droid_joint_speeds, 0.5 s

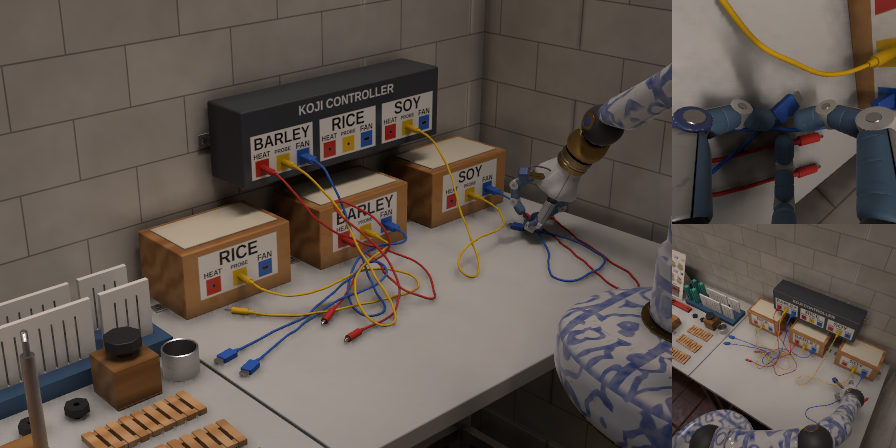R joints 69 66 47 86 -32 24 22, 601 -308 824, 52 12 -84, 62 -73 28, 20, tips 0 -18 132, 15 9 133, -15 9 132. Torso joints 535. Base. Camera -500 1107 1548, 70 -60 -38, -65 -76 -1

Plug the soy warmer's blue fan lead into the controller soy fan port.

[-0.05, 0.02, -0.05, -0.01, 0.00, -0.03, 0.03, 0.86, 0.000, 0.000, 0.000, 0.000, 0.000, 0.000, 0.000, 0.000, 0.000, 0.000, 0.000, 0.000, 0.000]
